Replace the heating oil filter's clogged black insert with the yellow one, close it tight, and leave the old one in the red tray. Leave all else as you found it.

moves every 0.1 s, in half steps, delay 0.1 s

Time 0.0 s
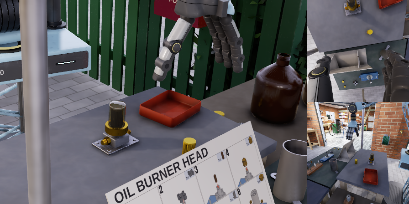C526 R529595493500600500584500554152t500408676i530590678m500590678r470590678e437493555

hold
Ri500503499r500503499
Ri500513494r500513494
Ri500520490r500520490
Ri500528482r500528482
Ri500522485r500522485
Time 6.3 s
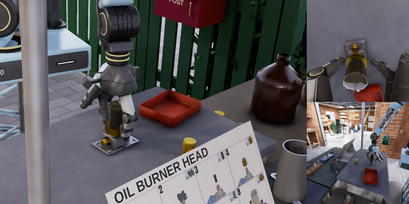C526 R485657537500600500444500583069t500452676i530621660m500545678r470619662e452491592

Rt500512500m500489500e507504507
Rt500505499i500503497m500493499r500505495
Rt500514497i500500499m500479495r500502498
Rt500524493i500497503m500464487r500499501
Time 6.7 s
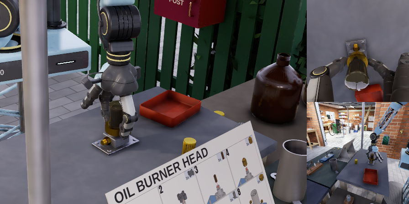C526 R485657537500600500444500583055t500459676i530621661m500537678r470619662e453492593

Rt500531490i500494505m500456482r500496503
Ri500494505m500458482r500495504
Rt500533490i500493505m500456482r500494504
Rt500531490i500494504m500458483r500493505
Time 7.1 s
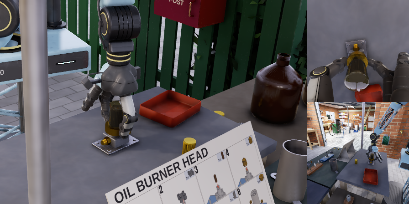C526 R485657537500600500444500583051t500460675i530613667m500535677r470613667e453492593

R499498501499492501500t500529492i500496503m500461485
R499498501499476501500t500527493i500495503m500463487r500494504e502502504
R499498501500450500500t500525493i500495503m500465488r500497502
R497498500500418500500i500498501m500466488
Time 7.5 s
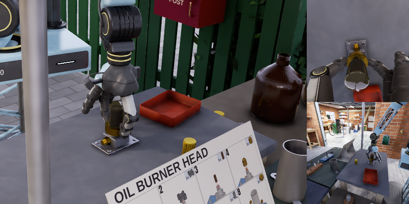C526 R485657537500600500435500576051t500460675i530607670m500535677r470607671e453492592

R497498500500398500500t500524494i500497502m500467489r500499500
R499498501500392500500i500497502m500468489
R497498500500392500500r500499501
R499498501500392500500t500523494i500499500r500496502
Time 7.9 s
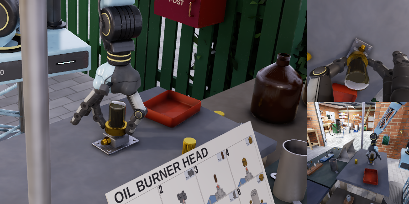C526 R485657537500600500401500517051t500460675i530604673m500535677r470605672e448490586

R499498501500392500500m500468490r500496502
R499498501501392501500t500524494r500502499
R499498501501394501500t500523494i500497501
R499498501500394500500i500495502
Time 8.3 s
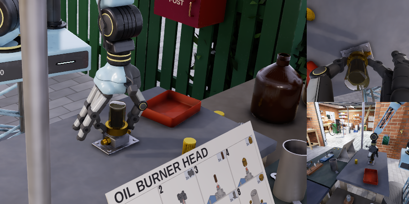C526 R485657537499600500417499444052t500460675i530603673m500535678r470600675e444489580

R497498500500394500500
R497498500500392500500t500522495i500495502m500469490
R497498500500392500500
R497498500500392500500t500521495i500497502m500470491
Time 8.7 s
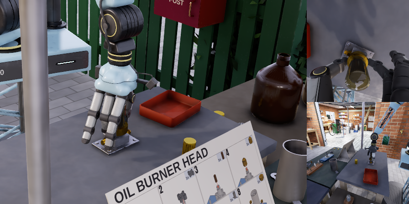C526 R486657537500600500478499403052t500460676i530597675m500535678r470606672e440488575

R497498500501394501500i500498501
R497498500501394501500t500520495m500471491
R497498500500394500500t500519495m500471491
R497498500500392500500
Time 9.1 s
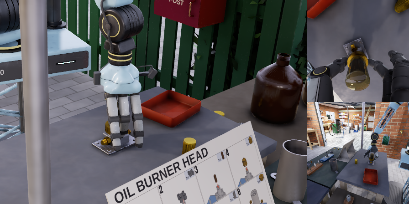C526 R486657537500600500558500419052t500461676i530594676m500536678r470606672e436488569

R497498500500392500500m500472492
R497498500501394501500t500518496
R497498500501394501500
R497498500500394500500
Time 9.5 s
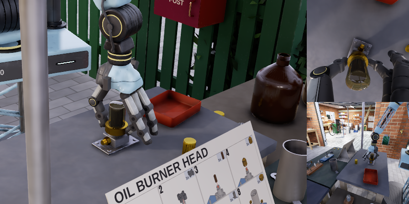C526 R486657537500600500596500472052t500461676i530594676m500536678r470606672e433489564

R497498500500394500500
R500498500500394500500t500517496m500473492
R500498500501392501500
R499498501500392500500t500516496m500474492
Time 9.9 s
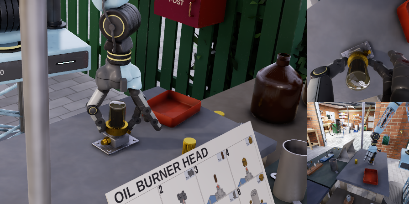C526 R486657537500600500589500546052t500461676i530594676m500536678r470606672e428489558

R500500500500394500500m500475492
R499498501499396501500
R499498501499396501500t500517496m500474492
R499498501500394500500t500518496m500473492
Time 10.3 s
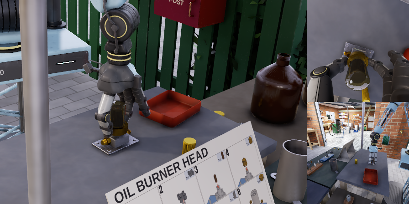C526 R485657537500600500533500594052t500460676i530594676m500536678r470606672e424491552

R497498500500394500500t500520495m500472491
R499498499500396500500
R499498501500396500500t500519496m500473492
R499498501500394500500t500509498m500487497r500501499
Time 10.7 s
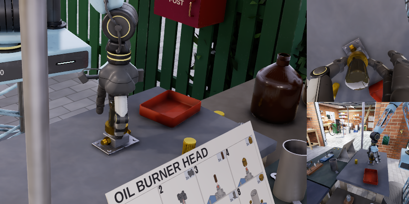C526 R485657537500600500459500591052t500460676i530594676m500536678r470606672e418494543

R499498501500394500500t500501500m500501500r500501500
R499498501500402500500t500499500e472518462
R500498500500416500500m500501500r500501499
R499498501500444500500t500500499m500501500
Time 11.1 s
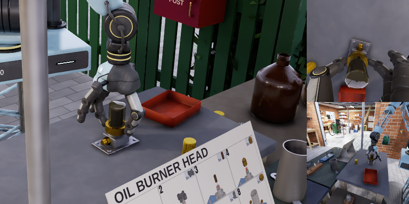C526 R485657537499600500406500535056t500458676i530594676m500537678r470606672e413498535

R500500500500488500500t500499500m500501500
R500502500500536500500t500496500i500504498m500506500r500503498
R500500503500576500500t500495500i500516492r500511493
R499500501500598500500t500496500i500517491r500514490
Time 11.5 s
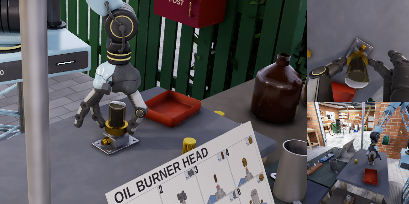C526 R485657537499600500413499550063t500455676i530599674m500541678r470609670e414496537

R500498500500604500500t500499500i500516490r500513490
R501500499500604500500i500514490r500509492
R500500500500604500500i500513490r500506495
R501500501500606500500i500510492r500504496
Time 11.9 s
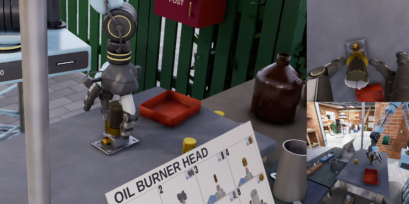C526 R485657537499600500462500592066t500454676i530617664m500543678r470621660e420493546

R500498500500606500500
R501498499500604500500
R500500500500604500500
R500500500500604500500i500501499r500503497
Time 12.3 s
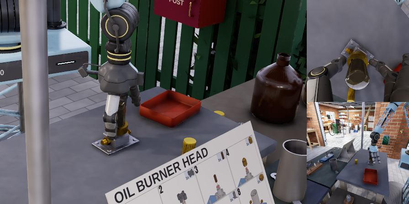C526 R485657537500600500536500593066t500454676i530624658m500543678r470619662e425490554

R500500500500604500500r500503497
R500500500500604500500r500506495
R500500500500604500500
R500500500500604500500
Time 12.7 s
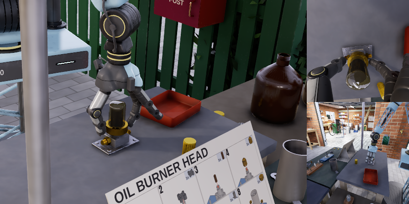C526 R486657537500600500594500534066t500454676i530625657m500543678r470621660e430489560

R500500500500604500500
R500500500500606500500
R500500500500606500500
R499500499500604500500
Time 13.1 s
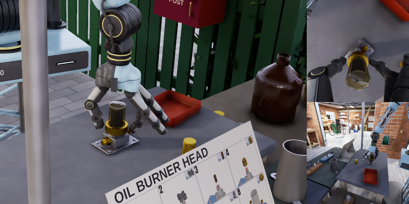C526 R486657537500600500595500469066t500454676i530625657m500543678r470624657e434489566

R499500499500604500500
R500498500500604500500
R500498500500604500500
R499500499500604500500
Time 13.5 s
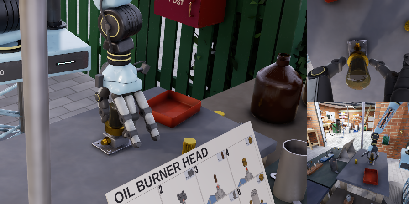C526 R485657537500600500548500412066t500454676i530625657m500543678r470625657e437488571

R499500499500604500500
R499500501500604500500
R499500501500604500500
R500500500500604500500
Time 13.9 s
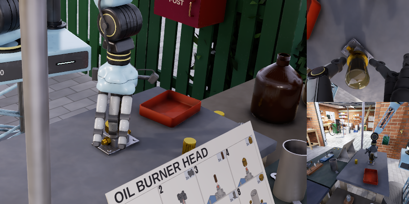C526 R485657537500600500475500403066t500454676i530625657m500543678r470625657e440488576

R500500500500604500500
R499500501499604501500
R499500501499604501500
R500500500500604500500
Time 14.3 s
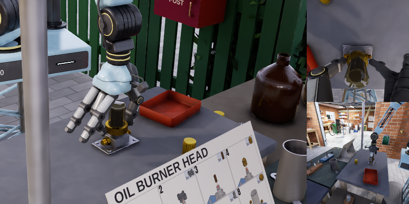C526 R485657537500600500411500455066t500454676i530625657m500543678r470625657e445489582

R500500500500606500500
R500500500500606500500
R500500503500604500500
R499502501500604500500
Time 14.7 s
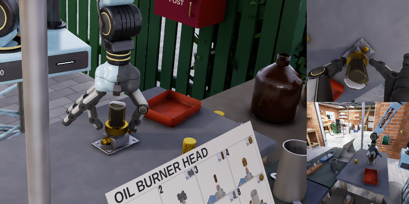C526 R485657537500600500402500520066t500454676i530625657m500543678r470625657e449490588

R500502500500600500500t500503500m500498500
R500500500500588500500t500505500m500495500
R500500500500566500500t500505500
R500500500500536500500t500505500m500495500
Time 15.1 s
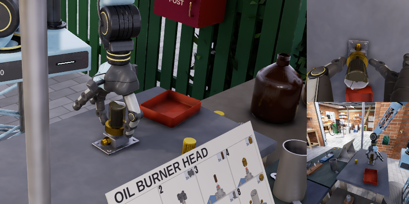C526 R485657537500600500436500577061t500456676i530625657m500541678r470625657e454492594

Rt500500499m500495500
Rt500502500m500497500
Rt500512498i500496503m500483496r500498502
Rt500525494i500493506m500467489r500495505
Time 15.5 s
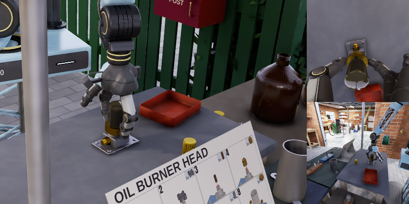C526 R485657537500600500444500583057t500457676i530625657m500537678r470625657e454492595

Rt500533490i500493506m500455481r500491508
R499498499500490500500t500531490i500492506m500457482r500491507
R497498500500474500500i500492506m500458483r500492506e505502507
R497498500500446500500t500529492i500492506m500461485r500492506
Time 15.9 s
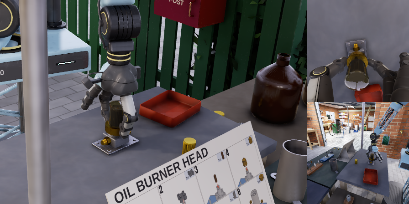C526 R485657537500600500440500580052t500460675i530616664m500535678r470616665e454492595

R499498501499418501500t500527492i500492505m500462486r500492505
R497498500500400500500t500526493i500492505m500464487r500492505
R497498500500394500500i500492505
R497498500500392500500t500525494i500492505m500465488r500494504
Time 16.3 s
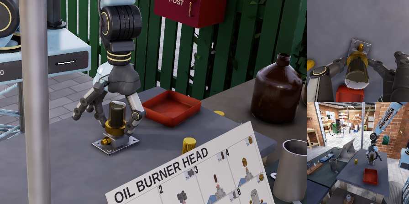C526 R485657537500600500406500534052t500460675i530606670m500535678r470606671e451491590

R499498501500392500500i500492504r500494503
R497498500500392500500
R499498501500394500500
R499498501500394500500i500496502m500466488r500497501
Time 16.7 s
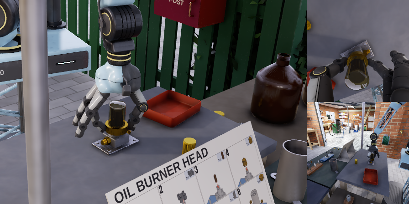C526 R485657537500600500413500451052t500460676i530597675m500535678r470600674e446489583

R499498501500392500500r500496502
R499498501500392500500t500524494r500496502
R499498501501394501500r500497501
R497498500501394501500
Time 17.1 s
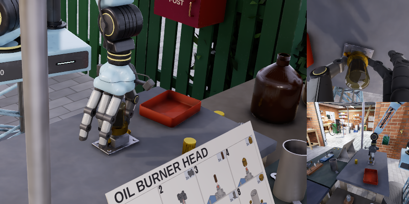C526 R486657537500600500462500408052t500460676i530595677m500536678r470596676e442489578

R497498500500392500500
R499498501500392500500t500523494m500467489
R499498501500394500500
R497498500500394500500
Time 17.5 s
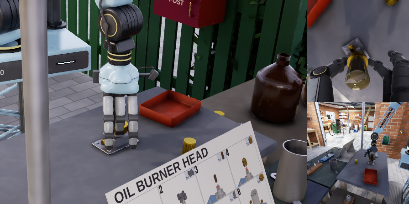C526 R486657537500600500535500406052t500460676i530594677m500536678r470595676e438488572

R497498500500394500500
R497498500500394500500
R497498500500392500500
R497498500500392500500
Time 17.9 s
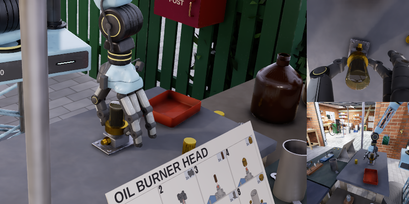C526 R486657537500600500594500465053t500460676i530594677m500536678r470595676e434488567

R497498500500394500500
R497498500500394500500
R497498500500394500500t500521495m500468490
R497498500499392501500
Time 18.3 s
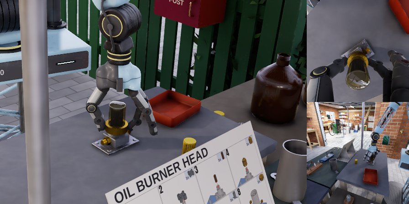C526 R486657537500600500592500539052t500461676i530594677m500536678r470595676e430489562

R499498501499392501500
R499498501500394500500m500469490
R497498500501394501500
R497498500500394500500
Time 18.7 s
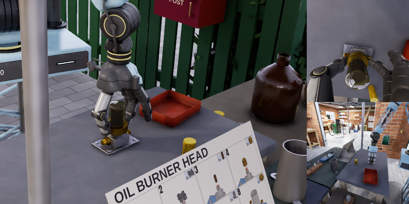C526 R485657537500600500548500587053t500460676i530594677m500536678r470595676e426490556

R499498501499394501500
R499498501500396500500
R499498501500396500500
R497498500500394500500t500518496m500473492
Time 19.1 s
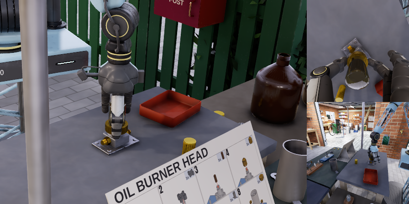C526 R485657537500600500466500594053t500460676i530594677m500536678r470595676e421492548

R497498500500394500500t500508498m500487497
R499498501500394500500t500499500m500500501
R499498501500402500500m500501500e474514466
R500498500499416499500
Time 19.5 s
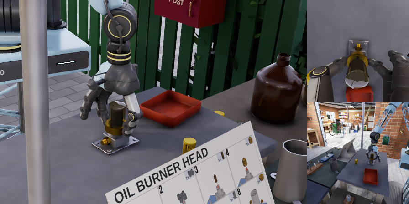C526 R485657537500600500415499553056t500458676i530594677m500537679r470595676e415495540

R500498500499450499500t500501500m500501500
R499500499500494500500t500499500m500502500
R500500500501540501500t500495500i500506497m500506500r500505497
R501500501500578500500t500495500i500517491r500516492
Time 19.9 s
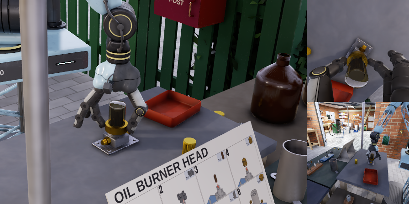C526 R485657537500600500405500531058t500457676i530594677m500538678r470595676e415496539

R499500501500600500500i500517491r500517491
R500500503500606500500t500499500i500516490r500520487
R500500500500606500500t500501500i500513490r500515489
R501498499500604500500i500511491r500512491
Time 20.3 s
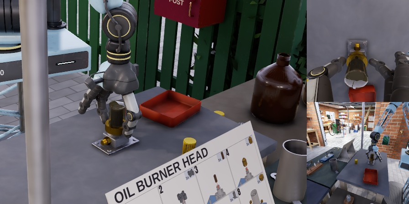C526 R485657537500600500447500585067t500453676i530613667m500543678r470615665e420492548

R500498500500604500500i500510492r500507494
R500500500500604500500
R500500500500604500500
R500500500500604500500
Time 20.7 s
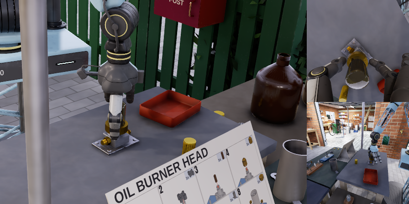C526 R485657537500600500529500596066t500454676i530625657m500543678r470624658e425490555

R501500499500606500500r500501499
R501500499500606500500
R500498500500604500500
R499500501500604500500
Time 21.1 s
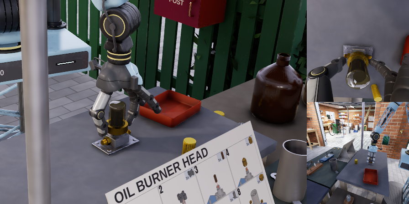C526 R486657537500600500582500557066t500454676i530625657m500543678r470624657e429489561

R500500500500604500500
R501500499500604500500
R500500500500604500500
R499500499500604500500
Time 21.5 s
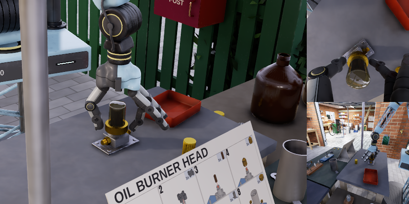C526 R485657537500600500597500476066t500454676i530625657m500543678r470625657e433488567

R499500499500604500500
R500498500500604500500
R500500500500604500500
R500500500500604500500
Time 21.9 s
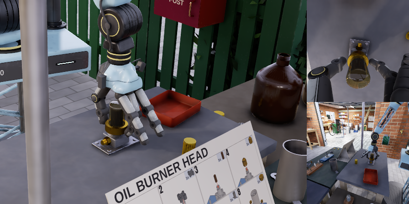C526 R485656537500600500562500422066t500454676i530625657m500543678r470625657e437488572

R500500500500604500500
R499500501500604500500
R497500500500606500500
R499500499500606500500
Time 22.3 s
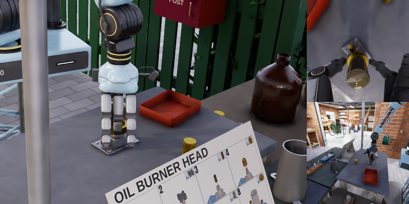C526 R485657537500600500482500402066t500454676i530625657m500543678r470625657e440488576

R500500500500604500500
R499500501500604500500
R499500501499604501500
R499500501499604501500
